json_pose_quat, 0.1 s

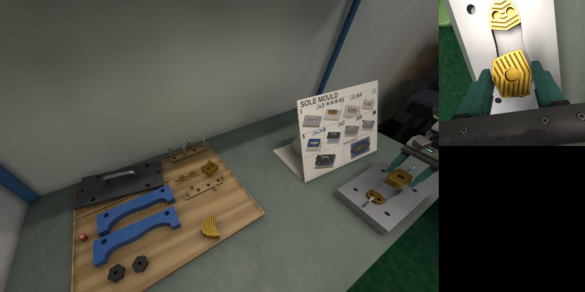R 464 -523 102, 1 18 -98, 99 -15 -1, 53. Base. Head -35 42. Camera 511 147 539, 61 -42 -67, -57 -82 0
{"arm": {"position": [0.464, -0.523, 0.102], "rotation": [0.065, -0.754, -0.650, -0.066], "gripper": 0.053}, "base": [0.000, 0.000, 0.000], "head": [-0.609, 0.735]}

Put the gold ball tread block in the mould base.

{"arm": {"rotation": [0.065, -0.824, -0.556, -0.086], "gripper": 0.043}, "head": [-0.607, 0.735]}
